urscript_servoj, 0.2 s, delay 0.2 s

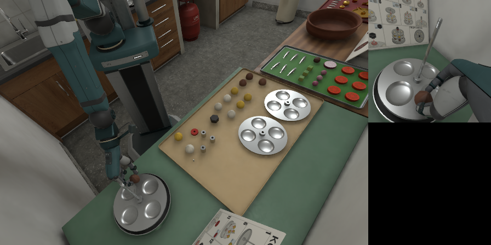R joints 4 47 113 -21 32, 631 -8 88, 16 30 -94, 88 -48 0, 14, tips 15 26 124, 15 65 125, 7 45 63. Torso joints 731. Camera 932 201 705, -61 3 -79, 23 96 -14
servoj([0.0665, 0.8233, 1.9660, -0.3702, 0.5499])
rq_move(218)
set_thumb([0.015, 0.026, 0.124])
set_index([0.015, 0.065, 0.125])
set_middle([0.007, 0.045, 0.063])
set_torso([0.731])

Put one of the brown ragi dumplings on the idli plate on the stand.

servoj([0.1047, 0.9794, 1.5920, -0.1531, 0.5439])
rq_move(254)
set_thumb([0.016, 0.036, 0.122])
set_index([0.016, 0.054, 0.122])
